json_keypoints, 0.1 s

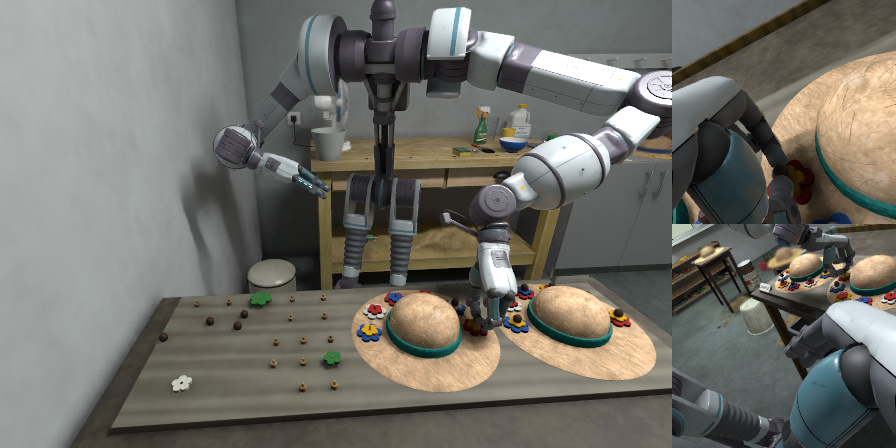R 222 -175 202, -69 37 -62, 51 86 -5, 119, tips 21 -14 152, 30 130 154, 6 130 155. L 531 338 40, 9 -11 -99, -92 -40 -4, 2, tips 24 -41 132, 27 -72 135, 9 -56 79. Base. Camera 1189 247 541, -86 -30 -41, -32 95 -1
{"right": {"points": [305.1, -219.3, 276.2, 187.1, -234.4, 205.0, 257.4, -114.7, 198.7], "thumb": [21.3, -13.6, 151.9], "index": [29.9, 129.6, 153.6], "middle": [5.8, 130.3, 154.5]}, "left": {"points": [519.8, 351.1, 159.3, 520.5, 333.7, 40.0, 541.0, 342.6, 40.9], "thumb": [23.8, -40.9, 132.2], "index": [27.0, -71.9, 134.9], "middle": [8.7, -55.6, 78.6]}, "base": [0.0, 0.0, 0.000]}

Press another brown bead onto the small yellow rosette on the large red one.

{"right": {"points": [305.2, -219.4, 276.4, 187.2, -234.5, 205.1, 257.5, -114.7, 198.9], "thumb": [21.2, -13.5, 151.9]}, "left": {"points": [519.8, 351.1, 156.3, 521.6, 334.2, 37.1, 539.9, 342.1, 37.9], "thumb": [25.3, -53.3, 126.9], "index": [29.1, -59.7, 128.4], "middle": [8.7, -55.6, 78.5]}}
